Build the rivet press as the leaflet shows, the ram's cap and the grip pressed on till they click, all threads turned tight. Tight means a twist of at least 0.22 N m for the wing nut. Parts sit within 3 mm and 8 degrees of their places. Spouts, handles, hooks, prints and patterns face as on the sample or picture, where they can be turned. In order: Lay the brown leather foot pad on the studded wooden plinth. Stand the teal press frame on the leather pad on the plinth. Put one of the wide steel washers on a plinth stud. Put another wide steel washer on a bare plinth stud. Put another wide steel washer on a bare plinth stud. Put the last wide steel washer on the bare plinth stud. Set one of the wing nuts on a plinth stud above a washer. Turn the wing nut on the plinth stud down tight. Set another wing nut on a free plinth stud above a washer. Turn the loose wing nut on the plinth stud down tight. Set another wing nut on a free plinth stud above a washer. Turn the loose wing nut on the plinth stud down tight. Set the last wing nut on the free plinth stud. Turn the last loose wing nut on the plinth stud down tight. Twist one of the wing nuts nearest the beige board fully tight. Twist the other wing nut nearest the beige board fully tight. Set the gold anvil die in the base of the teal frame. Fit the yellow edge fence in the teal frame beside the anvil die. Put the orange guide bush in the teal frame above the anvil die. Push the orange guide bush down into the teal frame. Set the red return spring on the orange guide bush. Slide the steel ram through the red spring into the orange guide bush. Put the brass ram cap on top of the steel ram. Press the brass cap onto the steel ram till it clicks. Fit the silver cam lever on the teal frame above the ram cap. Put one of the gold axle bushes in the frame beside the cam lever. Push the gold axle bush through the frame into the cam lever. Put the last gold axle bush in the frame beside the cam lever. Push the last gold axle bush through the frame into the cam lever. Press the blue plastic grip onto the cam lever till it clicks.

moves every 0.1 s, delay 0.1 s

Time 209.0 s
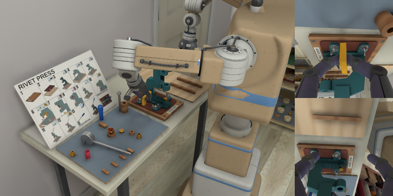C533 R545669573490598486581500441090t500447646i500553646e585583621 L498684529527587542417499555005t500510645i500488646e488593451

L531506536
L523506527
L514506516
L505503505
hold
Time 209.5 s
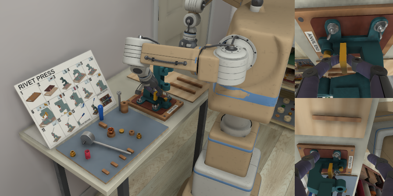C533 R546669573489598486581500441090t500447646i500553646e585583621 L510688544530587540420500560005t500510645i500488646e494599467

hold
hold
L500500499499501498500
L499502498499502497500
L500502498500502497500
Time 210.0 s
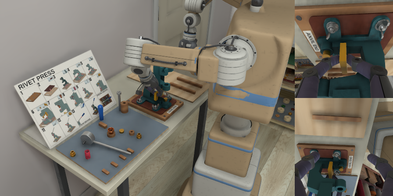C533 R546669573489598486581500441090t500447646i500553646e585583621 L510689545531586540420501560005t500510645i500488646e495600468

L500501498500501499500
L501501499
hold
L501501499
L501502498
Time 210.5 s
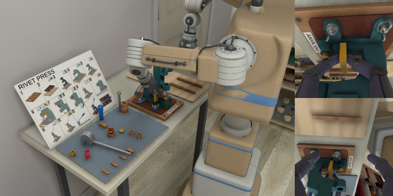C533 R546669573489598486581500441090t500447646i500553646e585583621 L510690545534586539421503561005t500510645i500488646e495601469

L501501498
hold
hold
hold
L501501498
L501503498
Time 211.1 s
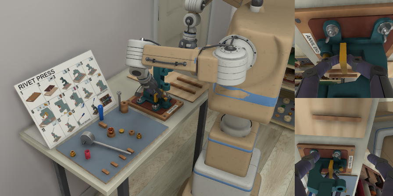C533 R546669573489598486581500441090t500447646i500553646e585583621 L510691545534586539421503561005t500510645i500488646e496601469

L501504498
hold
L500501499
hold
L500501499
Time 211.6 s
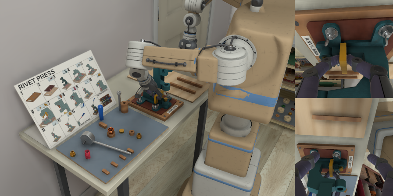C533 R546669573489598486581500441090t500447646i500553646e585583621 L510693545534586539421503561005t500510645i500488646e496603469

L501501499
L501501498t500477487i500536476
L501500498
hold
hold
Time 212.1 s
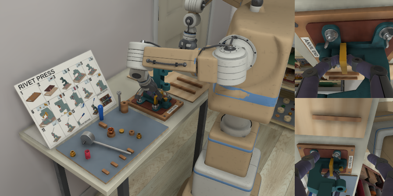C533 R546669573489598486581500441090t500447646i500553646e585583621 L510694545534586539421503561005t500510645i500488646e496604469

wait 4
Lt500488494i500520490
Lt500499500i500501500
Lt500502500i500498500
Lt500504500i500496500
Lt500507500i500494500
Lt500508500i500493500
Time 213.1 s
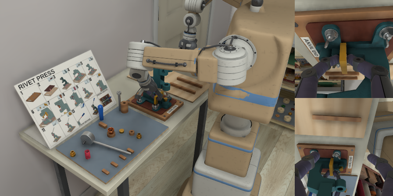C533 R546669573489598486581500441090t500447646i500553646e585583621 L510694545534586539421503561011t500513645i500486646e496604469

Lt500505500i500496500
hold
hold
hold
L497492494
L493484488
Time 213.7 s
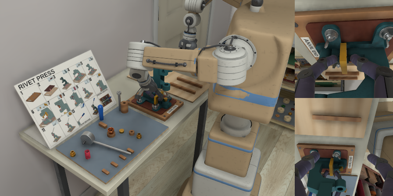C533 R546669573489598486581500441090t500447646i500553646e585583621 L510694545534586539421503561023t500520645i500480646e496604469

L491479483
L490477480e490479482
L489474475
L488473470
L487481467
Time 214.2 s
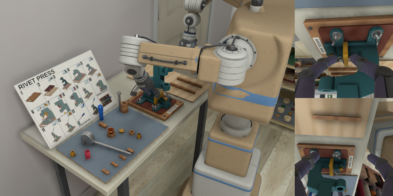C533 R545669573489598486581500441090t500447646i500553646e585583621 L505684536533586539421503561023t500520645i500480646e491594460

L486491467
L486497470
L489498477
L494499486
hold
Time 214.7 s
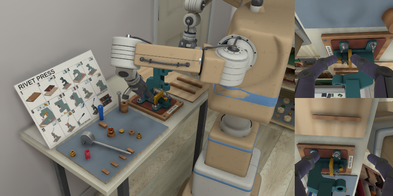C533 R545669573489598486581500441090t500447646i500553646e585583621 L498679521533586539421503561023t500520645i500480646e486589445

hold
hold
hold
B499500500
B492498496
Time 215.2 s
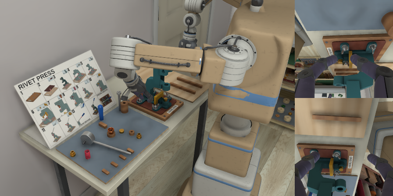C533 R545669573489598486581500441090t500447646i500553646e585583621 L498679520534586539421503561023t500520645i500480646e486589445

B479495488
B465493480
B454491475
B445489470
B442488468
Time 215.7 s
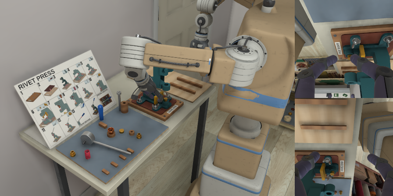C533 R563669571489598486578500437090t500447646i500553646e605583618 L512679521536586537424503565023t500520645i500480646e497589446

B442489468
B449490472
B458492477
B473494485
B486497492
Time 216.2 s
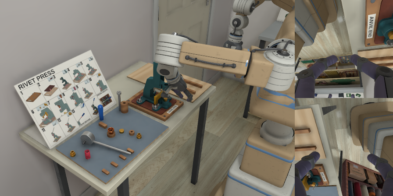C533 R599669566487598488571500429090t500447646i500553646e645583608 L544679521539586533432503573023t500520645i500480646e520589449

hold
hold
hold
hold
R496487503 L492499494501495500500t500506500i500494500
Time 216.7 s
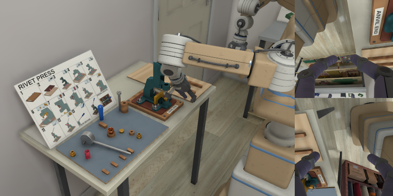C533 R602670566487598488570500428090t500447646i500553646e650583606 L546680522540586532433503574023t500520645i500480646e523590450

R486476510 L478501490502490499500t500508500i500492500
R476464517 L463504484503485498500
R471456521 L454505481504481498500
R469452523e490464486 L449505478504478498500
R470453522e487460481 L448505478505476498500
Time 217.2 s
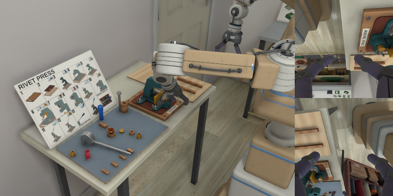C533 R593656572487598487570500428090t500447646i500553646e649575604 L532681516534584543419502559038t500528645i500473646e519593438

R477461518e488468482 L448505478505476498500
R484472512e490480486 L448505478505477499500
R492485507 L449505479505477500500
L449505480505477500500
L448505480505477501500
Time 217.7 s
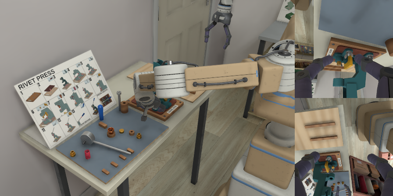C533 R582639581487598487570500428090t500447646i500553646e645561597 L504684505514578561402502520039t500528645i500472646e518599420

L448505480505477501500
L449505480505476501500
L451504481505477502500
L455504482504479502500
L461505485504482502500
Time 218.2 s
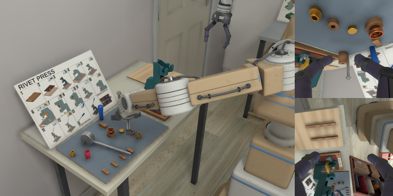C533 R582639581487598488570500428090t500447646i500553646e645561597 L475688495486572568402501479039t500528645i500472646e520606413

L476507491502488502500
L489509496501493502500
L497506499
hold
hold
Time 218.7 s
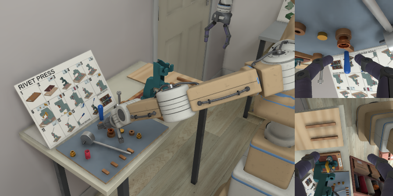C533 R582639581487598488570500428090t500447646i500553646e645561597 L462692490471569566408500460039t500528645i500472646e521612415

hold
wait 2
L502498501
R503500500 L503497502
hold
hold
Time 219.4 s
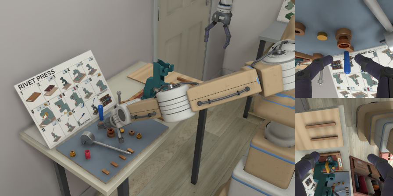C533 R582639581487598488570500428090t500447646i500553646e645561597 L462692491471569566408500460039t500528645i500472646e521612415

hold
L501508500
L500517501
L500518502
L501513500
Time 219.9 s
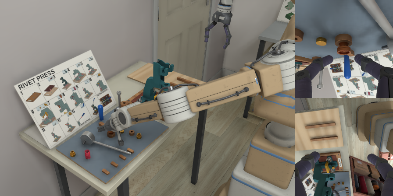C533 R582639581487598488570500428090t500447646i500553646e645561597 L462696491471569566408500460039t500528645i500472646e522615417

L502506499
hold
hold
L502498500t500496500i500505500
hold
hold
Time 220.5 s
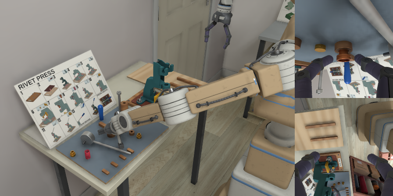C533 R582639581487598488570500428090t500447646i500553646e645561597 L462700491471569566408500460038t500527645i500473646e523618419

Lt500496500i500504500
Li500504500
Lt500497500i500504500
Lt500497500i500504500
Lt500498500i500504499
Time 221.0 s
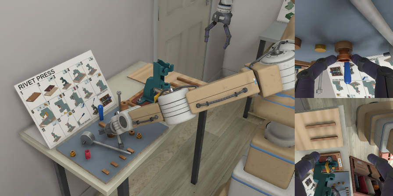C533 R582639581487598488570500428090t500447646i500553646e645561597 L462700491471569566408500460026t500522645i500479646e523618419

Lt500492497i500514495
Lt500485494i500523490
Lt500483493i500525489
L502498500t500482493i500525489
hold
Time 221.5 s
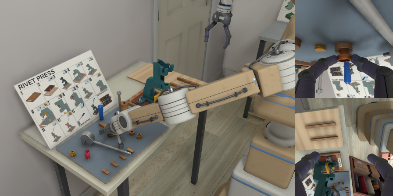C533 R582639581487598488570500428090t500447646i500553646e645561597 L462700491471569566408500460021t500520645i500482646e523618419

hold
L502487500
L505476502e495482492
L514472507501501499500e495480489
L526473515502502498500e496482490
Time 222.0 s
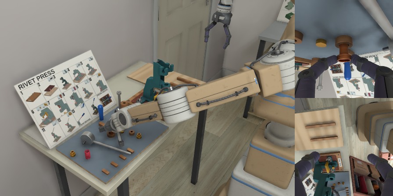C533 R582639581487598488570500428090t500447646i500553646e645561597 L463696491471569566408500460021t500520645i500482646e522614417

L537474522502501497500
L545473527502501497500
L549473530502498496500
L549475531501496496500
L550477531500494496500
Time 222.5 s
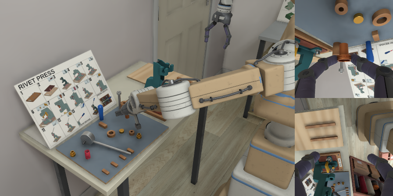C533 R582639581487598488570500428090t500447646i500553646e645561597 L481682503474568568409506460021t500520645i500482646e521606411

L551476532499492496500e495490522
L551476532499492496500e495490531
L550477532499492497500e496490539
L550480532501492497500e499494544
L549484532502493496500e502497547
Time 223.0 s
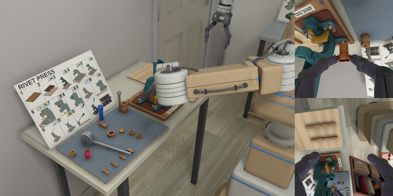C533 R582639581487598488570500428090t500447646i500553646e645561597 L507671520470571564415511448021t500520645i500482646e519601423

L546488531504494496500e506502546
L537492529504495498500e507503542
L520495525504497498500
L503497522502498499500
L491499517
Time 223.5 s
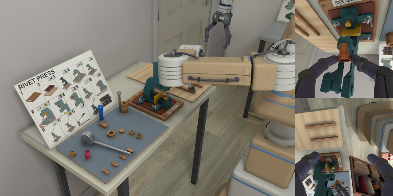C533 R582639581487598488570500428090t500447646i500553646e645561597 L527666536467568565422518441021t500520645i500482646e521601444

L487499513
L490498506501500500500
hold
hold
hold
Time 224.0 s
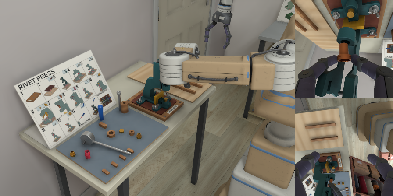C533 R582639581487598488570500428090t500447646i500553646e645561597 L522666542466568565422519440021t500520645i500482646e522602447

hold
hold
L500499498
L500500498
hold
L501499498
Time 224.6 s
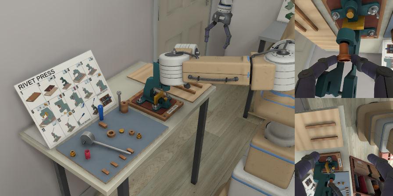C533 R582639581487598488570500428090t500447646i500553646e645561597 L522666542466568565422519440021t500520645i500482646e522602447

hold
hold
L501499499
L501500499501500501500
L501501499
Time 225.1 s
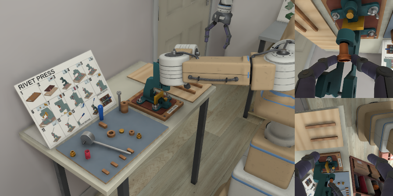C533 R582639581487598488570500428090t500447646i500553646e645561597 L522666542466568565422519440021t500520645i500482646e522602446

L500501498500500501500
L499500498
L499499498
L500499498498500502500
L502499499496500505500
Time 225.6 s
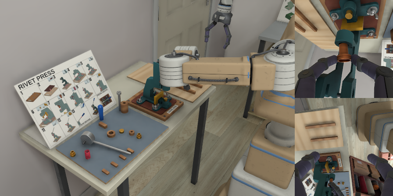C533 R582639581487598488570500428090t500447646i500553646e645561597 L522667541465567565422518440021t500520645i500482646e522603446

L503499501495500507500
L503500502494500508500
L504501501494500508500
L504501501495500507500
L503500500497500504500
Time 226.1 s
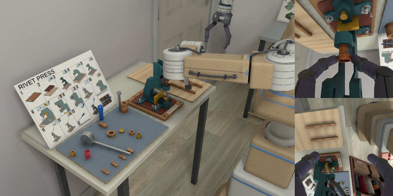C533 R582639581487598488570500428090t500447646i500553646e645561597 L523668542457568559420502440021t500520645i500482646e525602454

Li500524490
hold
hold
Lt500491497i500513496
Lt500501500i500501500
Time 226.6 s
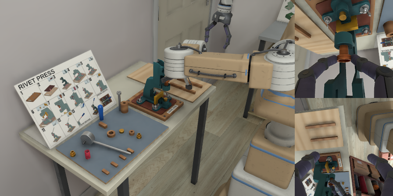C533 R582639581487598488570500428090t500447646i500553646e645561597 L523668542456568558420499440021t500520645i500482646e526602456

Lt500502500i500498500
Lt500504500i500496500
Lt500504500i500496500
Lt500503500
Li500497500
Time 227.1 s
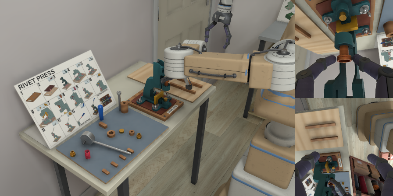C533 R582639581487598488570500428090t500447646i500553646e645561597 L523668542456569558420499440030t500525646i500478646e526602456

Lt500501500i500497500
hold
Lt500501500i500498500
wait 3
L501498499503496502500
L502497499505492504500e505505510
L503497499506490505500
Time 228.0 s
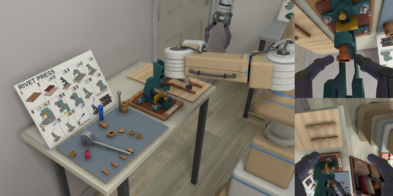C533 R582639581487598488570500428090t500447646i500553646e645561597 L523668542454567558422499438036t500527646i500474646e526602457

L503497499506490505500
L503497498505490505500
L502497498505491505500
L502494499505493505500
L501491500504494504500
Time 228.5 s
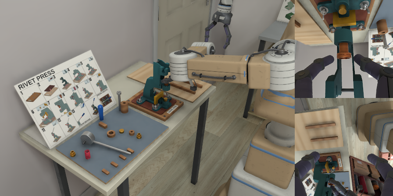C533 R582639581487598488570500428090t500447646i500553646e645561597 L524667542439557555434500425036t500527646i500474646e531609463

L501492499
hold
hold
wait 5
L501498497t500496500i500504500
hold
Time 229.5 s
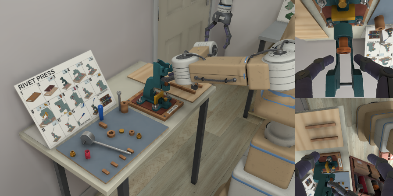C533 R582639581487598488570500428090t500447646i500553646e645561597 L523665543434553553437500422036t500527646i500474646e534613465

Li500504500
Lt500496500i500504500
Li500504500
Lt500496500i500504500
Lt500496500i500504500
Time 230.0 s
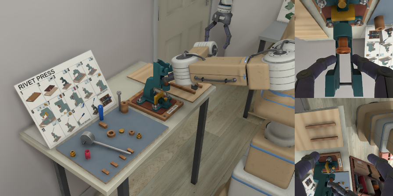C533 R582639581487598488570500428090t500447646i500553646e645561597 L523665542434553553437500422024t500521645i500479646e534613465

Li500504500
Lt500496500i500504500
Lt500496500i500504500
Li500504500
Lt500496500i500504500
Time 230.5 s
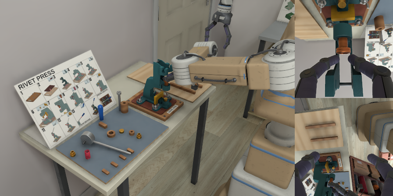C533 R582639581487598488570500428090t500447646i500553646e645561597 L523665542434553553437500422013t500515645i500485646e534613465

Li500504500
Lt500496500i500504500
Lt500496500i500504500
Li500504500
Lt500496500i500504500
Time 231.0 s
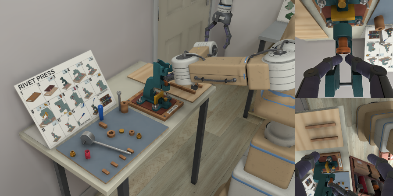C533 R582639581487598488570500428090t500447646i500553646e645561597 L523665542434553553437500422002t500509645i500491646e534613465

Lt500498500i500502500
Lt500493497i500512495
Lt500482490i500527484
Lt500479488i500531480
Lt500486493i500521488
Lt500494497i500512494
L501500498t500501500i500502499
L501503499i500501499
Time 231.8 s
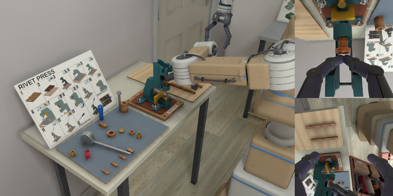C533 R582639581487598488570500428090t500447646i500553646e645561597 L523665542434553553437500422000t500506645i500495646e534613465

L501505499t500500499
L502506498
L502507498t500488494i500518490
L501507498t500478486i500533477
L501507498t500472481i500540468
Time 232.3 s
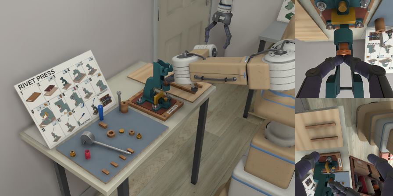C533 R583639581487598488570500428090t500447646i500553646e645561597 L524668543434553553438500422000t500506644i500494645e534613465

L501507497t500473482i500539469
L501508498
L501508498t500502503i500500502
L501506498
Lt500500503i500501502
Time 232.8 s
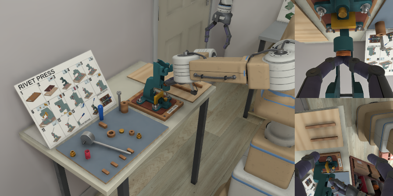C533 R583639581487598488570500428090t500447646i500553646e645561597 L523671543433552553438501422000t500505644i500495645e534612466

Lt500495498i500511495
Lt500483490i500529482
Lt500473481i500542467
L501504498t500472480i500542466
L501500498t500472481
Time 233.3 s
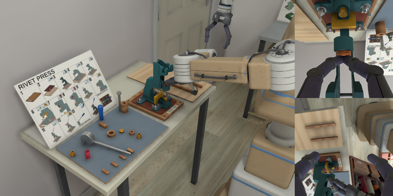C533 R583639581487598488570500428090t500447646i500553646e645561597 L524671542433552554438501422000t500505645i500495646e534612466

R500498499 L501497498
L501494498499499500500e502500503
L502493498
hold
hold
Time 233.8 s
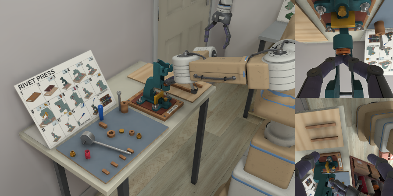C533 R582639581487598488570500428090t500447646i500553646e645561597 L523670542433553552438500421000t500504644i500495646e534613466

hold
L508492494i500542467e502513496
L516486489500501500500t500483489i500530479e509536489
L521487484t500504498i500503495e520563479
L518492479500500500500t500520501i500482500e528569471
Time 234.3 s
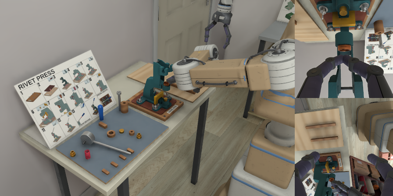C533 R582639581487598488570500428090t500447646i500553646e645561597 L527667541434553553438500422000t500504644i500495646e536620464

L502498473499500499500t500521502i500479502e513543468
L485502471497501498500t500516502i500481503e490511466
L471505468495502496500e471490459
L462509463494503493500e462477450
L459509461494503493500i500499500e462468449
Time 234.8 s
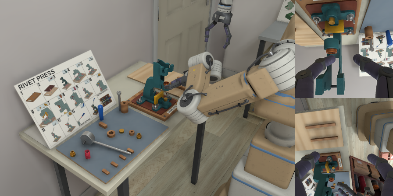C533 R582639581487598488570500428090t500447646i500553646e645561597 L524668528437559551436499423034t500526646i500476647e538638446

L456509460494502494500t500499500e470468448
L457509461495500495500
L457509461495497497500i500501500
L458510462495494499500
L458510462495492500500
